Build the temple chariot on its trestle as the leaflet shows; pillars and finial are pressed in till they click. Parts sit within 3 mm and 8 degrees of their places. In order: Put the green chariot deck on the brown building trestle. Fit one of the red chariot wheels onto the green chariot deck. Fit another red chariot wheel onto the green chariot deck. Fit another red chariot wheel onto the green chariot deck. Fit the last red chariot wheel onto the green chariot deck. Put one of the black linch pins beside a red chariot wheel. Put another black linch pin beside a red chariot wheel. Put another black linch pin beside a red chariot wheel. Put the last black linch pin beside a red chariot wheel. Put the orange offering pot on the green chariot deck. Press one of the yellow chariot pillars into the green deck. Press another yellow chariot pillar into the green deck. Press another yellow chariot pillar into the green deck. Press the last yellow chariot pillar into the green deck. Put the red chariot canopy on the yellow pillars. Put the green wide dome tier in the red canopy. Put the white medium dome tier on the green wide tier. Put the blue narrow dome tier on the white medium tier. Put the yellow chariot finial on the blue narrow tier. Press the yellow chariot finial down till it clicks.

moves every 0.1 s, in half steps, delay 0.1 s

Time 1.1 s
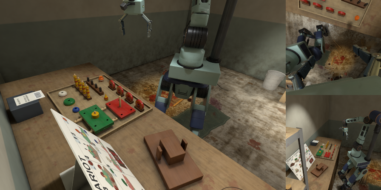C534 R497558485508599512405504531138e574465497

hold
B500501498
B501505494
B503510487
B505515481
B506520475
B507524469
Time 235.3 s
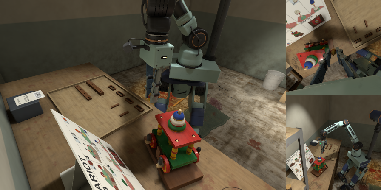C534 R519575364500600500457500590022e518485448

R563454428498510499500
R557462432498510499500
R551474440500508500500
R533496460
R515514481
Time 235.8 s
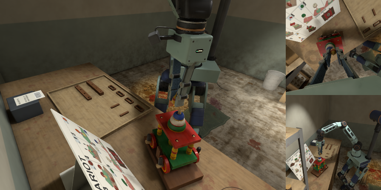C534 R535565346500600501465500594022e525487433

R502512495
R500504500498500499500
hold
hold
hold
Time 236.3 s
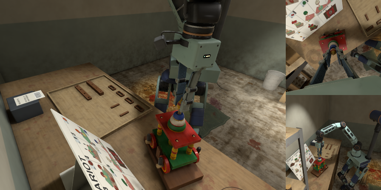C534 R536568345500600500465500594022e524488433

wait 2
R500502500
R498506499
R498508499
R498508499
R500510500
R500510500
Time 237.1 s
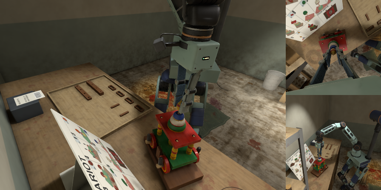C534 R536569345500600500465500594022e524488432

R500508500
R500508500
R498510499
R498510499
R500506500
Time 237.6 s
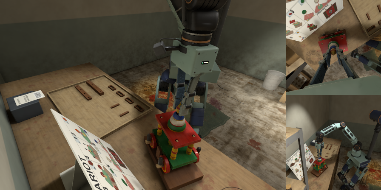C534 R536571345501600500465500594022e524489432

R500504500
hold
hold
hold
R500500500500500500510
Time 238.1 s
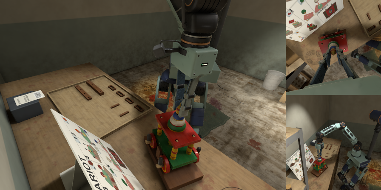C534 R536572345500600500465500594022e523489432

hold
R500500500
R500500500
R500498500
R500488500
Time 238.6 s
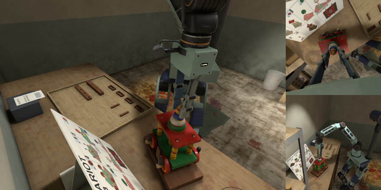C534 R536572345500600500465500594032e523489432

R500476500
R502474501
R502478501
R500486500
hold
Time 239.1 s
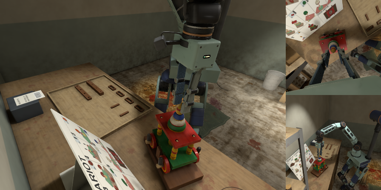C534 R536567345500600500465500594032e524488433

hold
R500500500500500500468
hold
hold
hold
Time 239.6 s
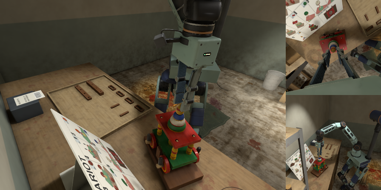C534 R536566345500600500465500594015e525488433

hold
hold
hold
R500508500
R500514500
